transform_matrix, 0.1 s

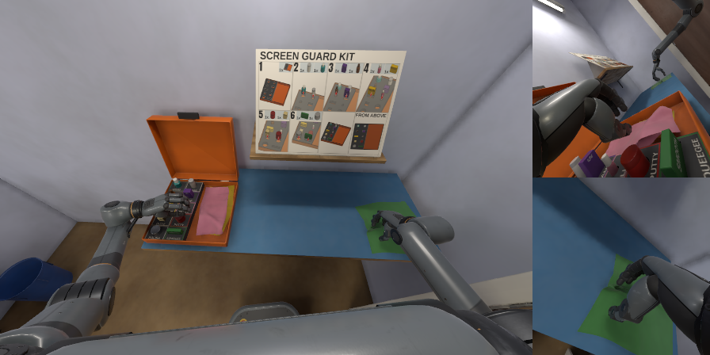R 376 -474 48, -10 1 -100, 98 -17 -10, 53, tips 17 16 124, 26 76 125, 6 95 125, -15 79 121. L 500 285 99, 13 -71 -70, -12 68 -72, 25, tips 17 -26 124, 25 -67 125, 6 -67 124, -14 -68 121. Base. Head -5 50. Camera 127 -6 717, 64 -6 -77, -9 -100 0
right matrix: 0.174 0.980 -0.096 0.376 0.985 -0.174 0.009 -0.474 -0.008 -0.096 -0.995 0.048; gripper: 0.053; thumb: 0.017 0.016 0.124; index: 0.026 0.076 0.125; middle: 0.006 0.095 0.125; ring: -0.015 0.079 0.121
left matrix: -0.983 -0.124 0.132 0.500 -0.182 0.684 -0.706 0.285 -0.003 -0.718 -0.696 0.099; gripper: 0.025; thumb: 0.017 -0.026 0.124; index: 0.025 -0.067 0.125; middle: 0.006 -0.067 0.124; ring: -0.014 -0.068 0.121
base: 0.000 0.000 0.000
head: -0.087 0.874

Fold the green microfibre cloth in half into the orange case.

right matrix: 0.174 0.981 -0.083 0.384 0.985 -0.174 0.008 -0.476 -0.007 -0.083 -0.996 0.051; gripper: 0.048; thumb: 0.017 0.018 0.124; index: 0.026 0.075 0.125; middle: 0.006 0.089 0.125; ring: -0.015 0.075 0.121
left matrix: -0.983 -0.125 0.132 0.500 -0.182 0.684 -0.706 0.285 -0.002 -0.718 -0.696 0.099; gripper: 0.024; thumb: 0.017 -0.026 0.123; index: 0.026 -0.067 0.125
head: -0.085 0.873
